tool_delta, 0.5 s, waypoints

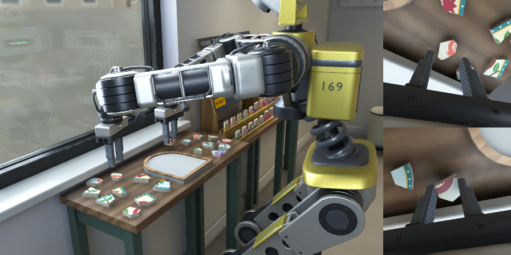R -87 449 1219, 0 100 1, -55 0 -84, 33. L -236 426 982, 0 100 0, -29 0 -96, 39. Base. Camera 488, -1 32 95, 100 3 0

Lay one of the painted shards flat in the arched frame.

R556561467500500573495 L497500514500500500500
